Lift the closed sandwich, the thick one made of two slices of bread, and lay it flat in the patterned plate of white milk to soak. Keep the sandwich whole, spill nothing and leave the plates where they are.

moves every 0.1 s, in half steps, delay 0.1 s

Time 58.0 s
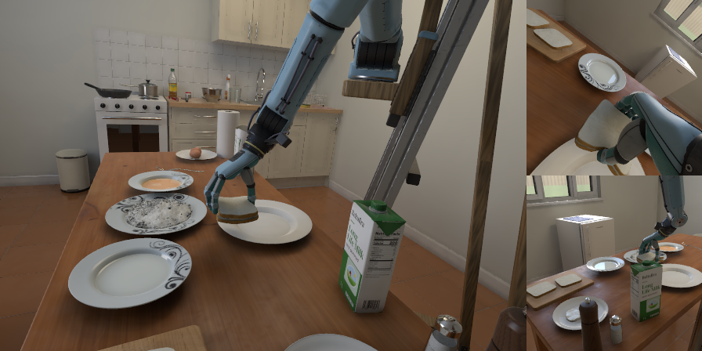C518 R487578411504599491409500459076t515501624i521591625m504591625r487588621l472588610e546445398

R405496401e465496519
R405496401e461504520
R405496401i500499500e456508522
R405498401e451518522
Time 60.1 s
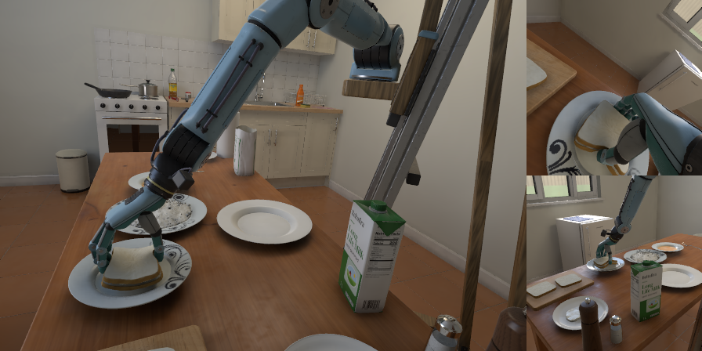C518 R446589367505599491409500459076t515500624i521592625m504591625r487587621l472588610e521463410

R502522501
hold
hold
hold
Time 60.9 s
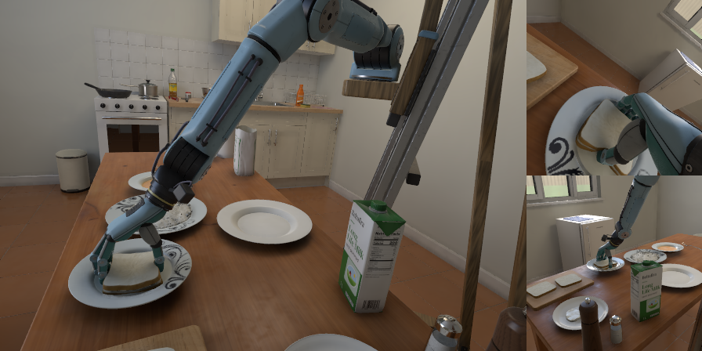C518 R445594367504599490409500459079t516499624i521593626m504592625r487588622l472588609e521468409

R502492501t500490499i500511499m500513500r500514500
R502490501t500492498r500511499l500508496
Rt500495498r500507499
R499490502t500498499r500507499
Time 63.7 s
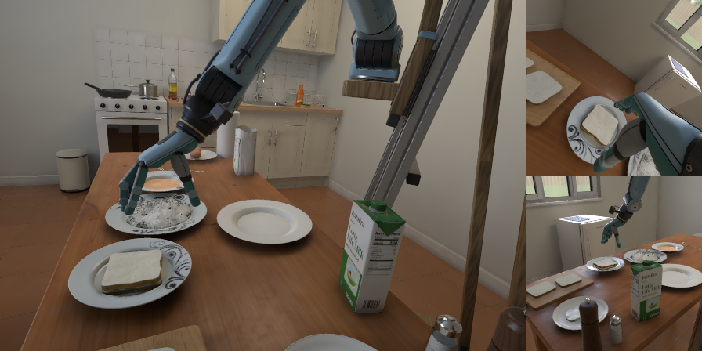C518 R459561374504599490409500459096t515488623i521604625m504606626r488607622l472603603e535433408

done
